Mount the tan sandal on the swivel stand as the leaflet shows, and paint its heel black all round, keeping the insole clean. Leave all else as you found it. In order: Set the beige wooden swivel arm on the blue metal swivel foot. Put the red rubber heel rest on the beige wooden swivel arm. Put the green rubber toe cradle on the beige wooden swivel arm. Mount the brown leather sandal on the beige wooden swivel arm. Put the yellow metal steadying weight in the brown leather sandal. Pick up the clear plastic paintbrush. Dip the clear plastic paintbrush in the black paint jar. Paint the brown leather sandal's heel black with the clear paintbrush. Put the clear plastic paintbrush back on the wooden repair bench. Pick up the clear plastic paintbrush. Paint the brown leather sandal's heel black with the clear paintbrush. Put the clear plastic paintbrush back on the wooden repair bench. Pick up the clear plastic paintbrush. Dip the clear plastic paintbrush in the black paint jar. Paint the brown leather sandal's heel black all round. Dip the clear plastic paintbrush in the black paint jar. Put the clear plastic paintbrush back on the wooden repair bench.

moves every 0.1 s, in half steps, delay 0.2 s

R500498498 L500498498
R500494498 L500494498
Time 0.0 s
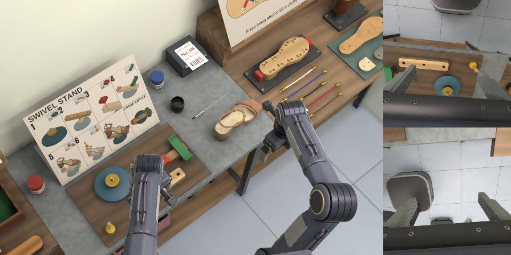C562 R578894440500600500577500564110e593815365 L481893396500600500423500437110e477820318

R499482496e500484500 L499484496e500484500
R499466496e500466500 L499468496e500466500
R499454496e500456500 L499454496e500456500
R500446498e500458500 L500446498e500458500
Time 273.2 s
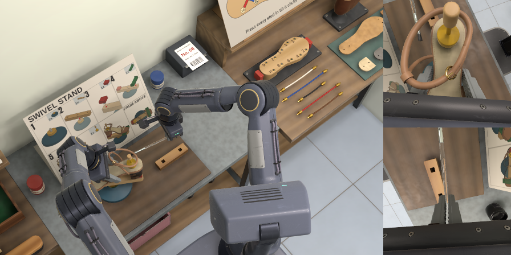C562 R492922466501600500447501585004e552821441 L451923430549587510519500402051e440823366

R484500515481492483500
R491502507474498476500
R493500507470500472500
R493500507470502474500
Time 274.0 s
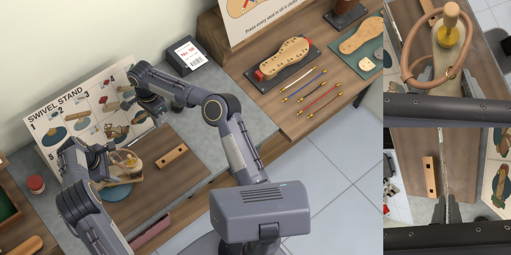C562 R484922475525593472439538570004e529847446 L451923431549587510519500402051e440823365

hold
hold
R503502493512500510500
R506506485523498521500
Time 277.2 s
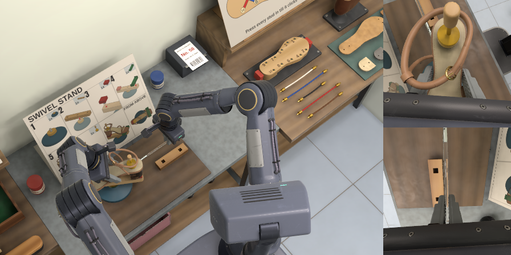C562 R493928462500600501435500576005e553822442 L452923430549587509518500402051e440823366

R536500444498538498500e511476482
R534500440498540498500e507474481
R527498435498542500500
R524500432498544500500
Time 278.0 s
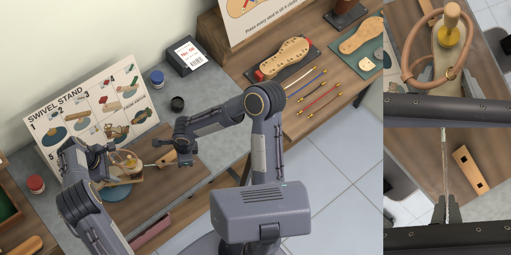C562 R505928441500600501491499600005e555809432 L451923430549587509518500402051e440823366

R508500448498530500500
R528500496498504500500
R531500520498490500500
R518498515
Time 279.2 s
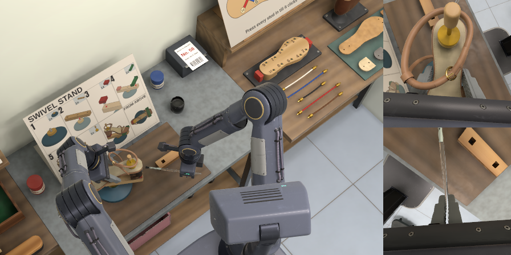C562 R510927435501600500510500599004e555805429 L451923430549587510519500402051e440823366

R469488577502452500500
R460488571500452500500
R453488566500452500500
R448488558502452502500
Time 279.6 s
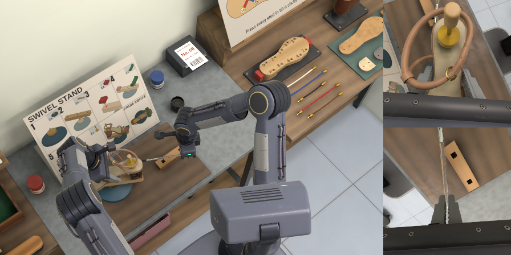C562 R506925451501600500479500598004e558811434 L451923430549587510519500402051e440823366

R447488550502454502500
R449488540502456500500
R452488529500462500500e475538520
R458492506500478500500
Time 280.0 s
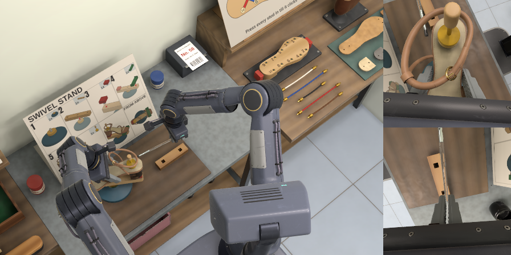C562 R495923464500600500447500585004e555819440 L451923430549587510519500402051e440823366

R469498484
R495498468
R521498466
R525498478
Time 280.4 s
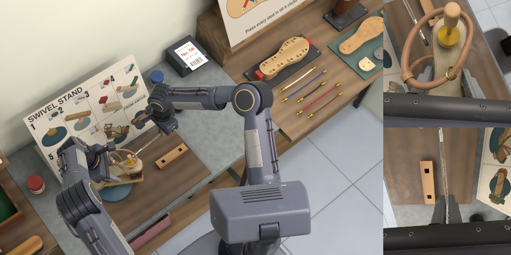C562 R486922467501600500432501573004e550824442 L451923430549587510519500402051e440823365

R519500489
R516500496
R514500496
R514500496
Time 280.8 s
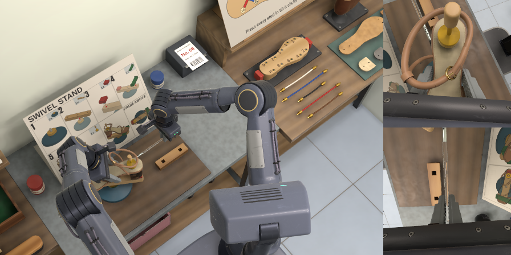C562 R490922463500600501434499575005e552820441 L451923430549587509519500402051e440823365

R518500495500498500500
R526500484500508500500
R536500468498522500500
R544500445498540498500
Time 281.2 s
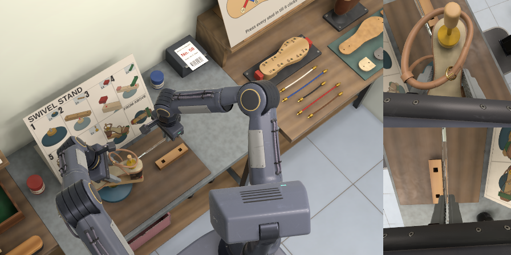C562 R492922463500600501434499575005e554820441 L451923430549587509519500402051e440823365

R547500438498546498500
R535500479
R517500530498496498500
R488498552498484500500
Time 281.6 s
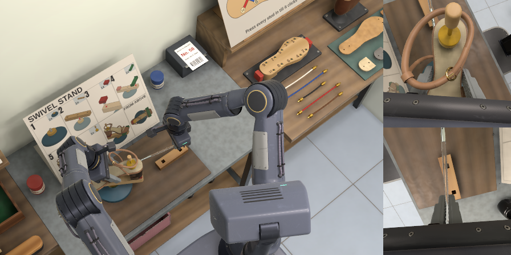C562 R500922454500600501457499590005e558813436 L451923430549587509518500402051e440823365

R464498546500480500500
R445498541502476500500
R437496540502472500500
R446496543502476500500
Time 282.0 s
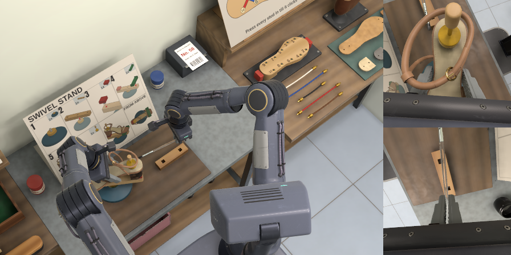C562 R499922462500600500450501587004e558817439 L451923430549587509519500402051e440823365

R460498542500482500500
R474500530491490491500
R486500516479496483500
R489500510472500476500
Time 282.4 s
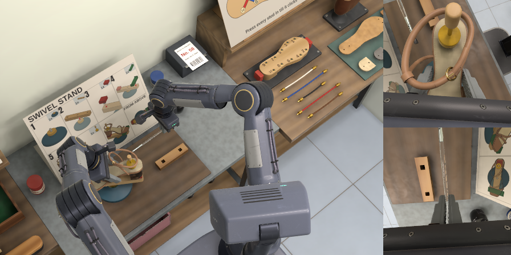C562 R488922472501600500436501577004e550825443 L451923430549587510519500402051e440823365

R491500507470500472500
R491500507470500474500
R493500505474500478500
R498500502486500486500
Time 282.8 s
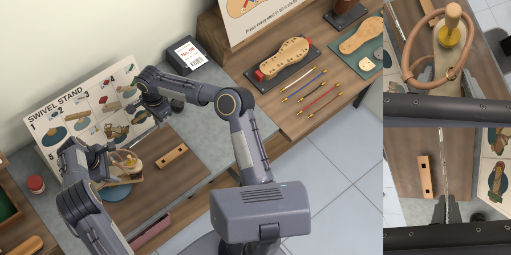C562 R485922475517597481437525573004e537838446 L451923430549587510519500402051e440823365

hold
R502496500500500498500
hold
hold
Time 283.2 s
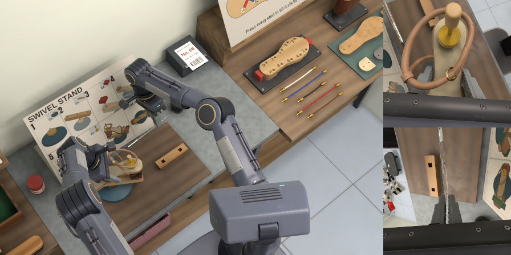C562 R484922476527591470440540569004e527849445 L451923430549587510520500402051e440823365

hold
R513492522512494498500
R526482551523488494500
R536470581535482491500
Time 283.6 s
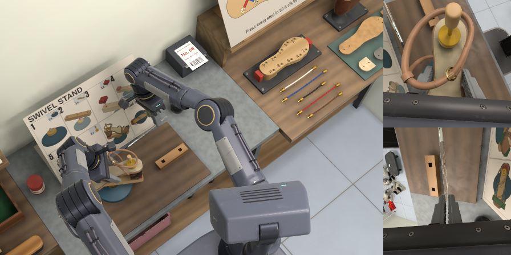C562 R484922476527591470440541569004e526850445 L451923430549587510520500402051e440823365

R543462599545476487500
R551458608553470486500e518458497
R552458605553470486500
R552458601554470486500
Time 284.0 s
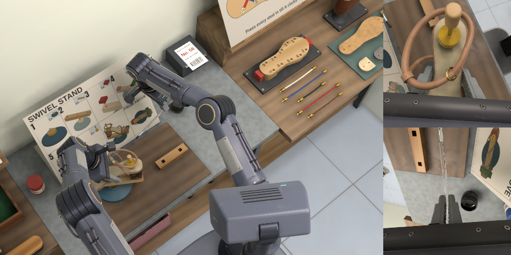C562 R491917492536593495434529569004e527844444 L451923430549587510520500402051e440823365

R546460590553472486500
R544464580553470486500
R546468578554470486500
R542478566549474487500
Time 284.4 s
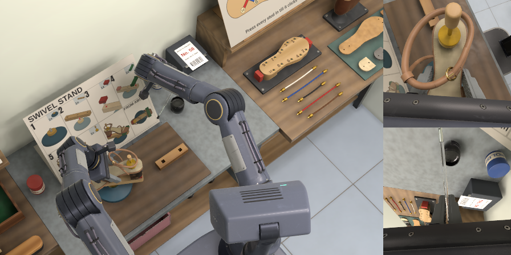C562 R501909513542583537422511561004e533834442 L451923430549587510520500402051e440823365

R535492555539478490500
R515514532523486494500
R502536512512494496500
R491546491
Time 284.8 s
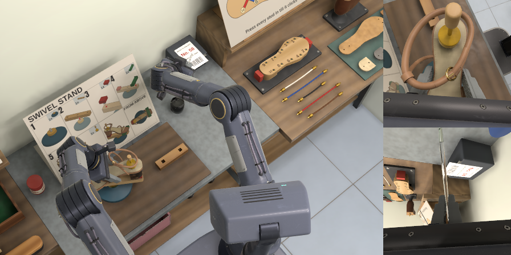C562 R510904528538561570412501547004e535827440 L451923430549587510520500402051e440823365

R489544477e485526506
R490536475
R493528481
R497512490
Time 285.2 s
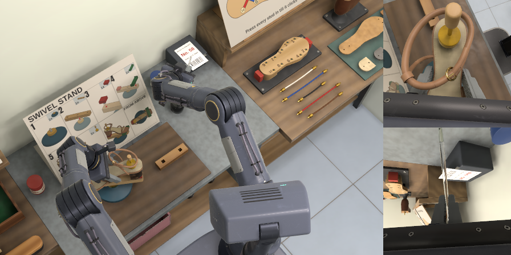C562 R509913528537556574411500545004e532832441 L451923430549587510520500402051e440823365

R499504494
hold
hold
hold
